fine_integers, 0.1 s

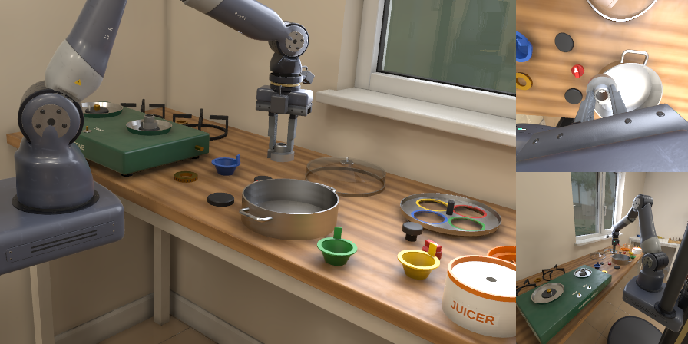R 483 -196 987, 0 -1 -100, 48 -88 1, 28. Base. Camera -404 -1068 1350, 65 69 -33, 74 -67 5
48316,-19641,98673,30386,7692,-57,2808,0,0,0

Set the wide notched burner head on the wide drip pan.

47844,-14261,98922,30318,8241,10,1591,3,-10,0
